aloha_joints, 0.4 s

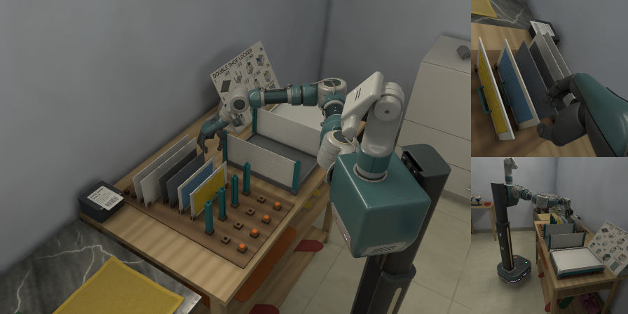R joints 98 112 -105 99 92 -48 -9, 366 -567 970, -1 3 -100, 100 -9 -1, 34, tips 15 22 124, 24 71 125, 6 72 125, -10 41 66, -22 39 59. Torso joints 725. Base. Camera 523 722 2010, -14 -75 -64, -98 19 0
[1.719, 1.949, -1.827, 1.735, 1.608, -0.833, -0.151, 0.35, 0.015, 0.022, 0.124, 0.024, 0.071, 0.125, 0.006, 0.072, 0.125, -0.010, 0.041, 0.066, -0.022, 0.039, 0.059, 0.725, 0.000, 0.000, 0.000]

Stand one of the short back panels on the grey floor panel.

[1.648, 1.767, -1.811, 1.715, 1.255, -0.832, 0.501, 0.36, 0.015, 0.022, 0.124, 0.024, 0.072, 0.126, 0.006, 0.071, 0.126, -0.010, 0.041, 0.066, -0.021, 0.039, 0.059, 0.725, 0.000, 0.000, 0.000]
